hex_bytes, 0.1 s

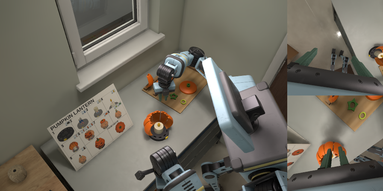R 103 1065 872, -1 100 0, 98 1 22, 22. L 61 955 352, 0 100 0, -5 0 100, 110. Base. Camera 1262, 0 77 64, 100 1 0

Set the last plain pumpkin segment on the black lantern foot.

96B7C27E9812802948CD9800800800800800800000800800800
